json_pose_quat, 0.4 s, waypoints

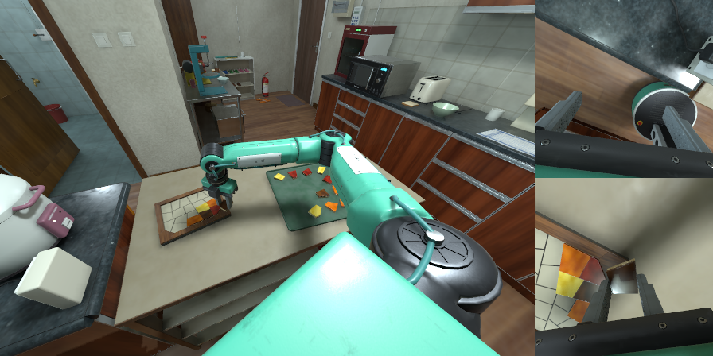R 560 -185 907, 0 0 -100, -86 -52 0, 35. L 498 465 1056, 0 0 -100, 0 -100 0, 110. Base. Head -37 42. Camera 121 -49 1427, 59 -45 -67, -61 -79 0
{"right": {"position": [0.560, -0.185, 0.907], "rotation": [0.001, 0.871, -0.491, 0.001], "gripper": 0.035}, "left": {"position": [0.498, 0.465, 1.056], "rotation": [0.001, 1.000, 0.001, -0.001], "gripper": 0.110}, "base": [0.000, 0.000, 0.000], "head": [-0.654, 0.736]}

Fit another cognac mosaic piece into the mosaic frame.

{"right": {"position": [0.621, -0.104, 0.900], "rotation": [0.000, 0.730, -0.684, 0.004], "gripper": 0.000}, "left": {"position": [0.498, 0.465, 1.057], "rotation": [0.001, 1.000, 0.001, 0.000]}}
